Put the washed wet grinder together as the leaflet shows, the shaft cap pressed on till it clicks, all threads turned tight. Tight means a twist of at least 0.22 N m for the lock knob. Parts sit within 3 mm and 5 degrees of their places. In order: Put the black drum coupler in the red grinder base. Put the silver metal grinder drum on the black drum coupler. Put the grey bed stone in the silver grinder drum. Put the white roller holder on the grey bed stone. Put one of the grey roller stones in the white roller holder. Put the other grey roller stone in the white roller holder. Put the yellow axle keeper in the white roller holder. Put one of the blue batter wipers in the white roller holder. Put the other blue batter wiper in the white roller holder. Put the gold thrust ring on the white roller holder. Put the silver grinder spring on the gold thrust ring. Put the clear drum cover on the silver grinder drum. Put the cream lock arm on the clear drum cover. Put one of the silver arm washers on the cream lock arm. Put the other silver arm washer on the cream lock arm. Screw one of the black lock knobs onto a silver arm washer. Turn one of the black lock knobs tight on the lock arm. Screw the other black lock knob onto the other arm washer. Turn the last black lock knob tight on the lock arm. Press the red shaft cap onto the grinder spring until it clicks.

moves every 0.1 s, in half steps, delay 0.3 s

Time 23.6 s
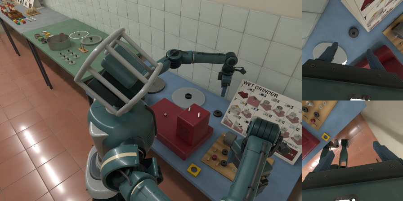C540 R566655331500600500528500404110e523623274 L601696491499600501472500404080e527638493

L500580500
L500568500
L500552500500500500500
L500536500
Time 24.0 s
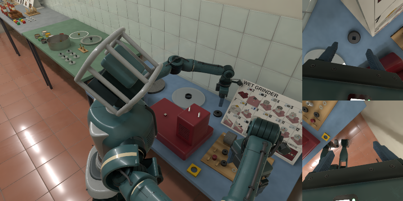C540 R566655331500600500528500404110e523623274 L601716491500600500472500404080e528646492

L500516500
hold
L502500500
hold
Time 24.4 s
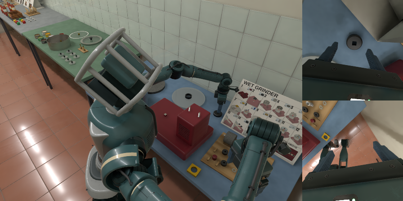C540 R566655331500600500528500404110e523623274 L601727491500600500472500404080e529653491

hold
L498520494
L499540490
L499550492
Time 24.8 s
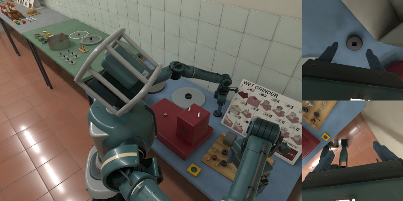C540 R566655331500600500528500404110e523623274 L601728491500600500472500404080e529653491

L500544498
L500534500
L500522500
hold
